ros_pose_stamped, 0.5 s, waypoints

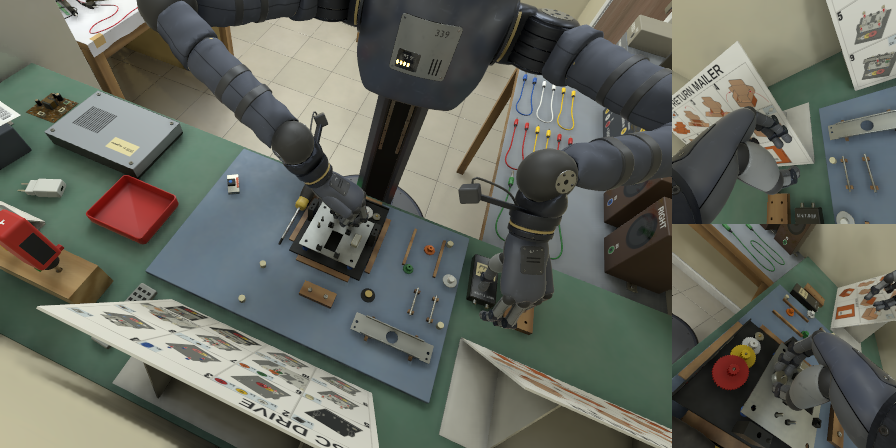R 429 -66 63, -1 3 -100, 3 100 3, 14, tips 15 35 124, 24 63 125, 6 65 125, -10 42 56, -22 42 51. L 579 210 164, 0 1 -100, -97 -25 0, 34, tips 15 -22 124, 24 -71 126, 6 -72 126, -10 -40 66, -21 -39 59. Camera 869 -32 708, -54 -6 -84, -26 96 10
right_pose: {position: {x: 0.4290, y: -0.0664, z: 0.0629}, orientation: {x: -0.015, y: -1.000, z: -0.015, w: 0.004}}
right_gripper: {position: 0.0143}
right_thumb: {thumb_x: 0.0147, thumb_y: 0.0348, thumb_z: 0.1241}
right_index: {index_x: 0.0241, index_y: 0.0629, index_z: 0.1249}
right_middle: {middle_x: 0.0060, middle_y: 0.0653, middle_z: 0.1250}
right_ring: {ring_x: -0.0104, ring_y: 0.0424, ring_z: 0.0558}
right_little: {little_x: -0.0220, little_y: 0.0421, little_z: 0.0511}
left_pose: {position: {x: 0.5793, y: 0.2098, z: 0.1643}, orientation: {x: -0.792, y: 0.611, z: 0.002, w: 0.002}}
left_gripper: {position: 0.0340}
left_thumb: {thumb_x: 0.0154, thumb_y: -0.0225, thumb_z: 0.1242}
left_index: {index_x: 0.0237, index_y: -0.0713, index_z: 0.1256}
left_middle: {middle_x: 0.0060, middle_y: -0.0715, middle_z: 0.1258}
left_ring: {ring_x: -0.0101, ring_y: -0.0404, ring_z: 0.0660}
left_little: {little_x: -0.0211, little_y: -0.0395, little_z: 0.0592}

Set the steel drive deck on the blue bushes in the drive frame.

right_pose: {position: {x: 0.4299, y: -0.0678, z: 0.0582}, orientation: {x: -0.010, y: -1.000, z: -0.016, w: -0.007}}
right_gripper: {position: 0.0000}
right_thumb: {thumb_x: 0.0189, thumb_y: 0.0640, thumb_z: 0.1105}
right_index: {index_x: 0.0210, index_y: 0.0481, index_z: 0.1196}
right_middle: {middle_x: 0.0055, middle_y: 0.0494, middle_z: 0.1178}
right_ring: {ring_x: -0.0097, ring_y: 0.0419, ring_z: 0.0563}
right_little: {little_x: -0.0215, little_y: 0.0417, little_z: 0.0514}
left_pose: {position: {x: 0.5788, y: 0.2102, z: 0.1649}, orientation: {x: -0.792, y: 0.611, z: 0.002, w: 0.002}}
left_gripper: {position: 0.0339}
left_thumb: {thumb_x: 0.0155, thumb_y: -0.0225, thumb_z: 0.1243}
left_index: {index_x: 0.0236, index_y: -0.0714, index_z: 0.1256}
left_middle: {middle_x: 0.0060, middle_y: -0.0716, middle_z: 0.1258}
left_ring: {ring_x: -0.0101, ring_y: -0.0404, ring_z: 0.0661}
left_little: {little_x: -0.0215, little_y: -0.0395, little_z: 0.0586}
